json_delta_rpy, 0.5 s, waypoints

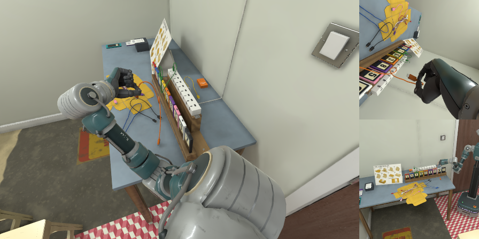R 412 -437 1130, -50 -77 -40, 84 -54 0, 0, tips 18 38 106, 20 52 108, 7 44 71, -10 41 62, -21 39 57. Base. Head -64 47. Camera 88 -75 1472, 29 -61 -73, -90 -43 0

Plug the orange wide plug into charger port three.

{"arm": {"position": {"x": -4.8, "y": 13.8, "z": 139.1}, "rotation": {"roll": -13.4, "pitch": 8.6, "yaw": -7.2}, "grip": 0.01, "thumb": {"thumb_x": 0.5, "thumb_y": 4.7, "thumb_z": -2.4}, "index": {"index_x": 0.4, "index_y": -4.8, "index_z": -2.5}, "middle": {"middle_x": 0.0, "middle_y": 0.0, "middle_z": -0.8}, "ring": {"ring_x": -0.1, "ring_y": 0.1, "ring_z": -0.1}, "little": {"little_x": 0.3, "little_y": 0.0, "little_z": 0.2}}}
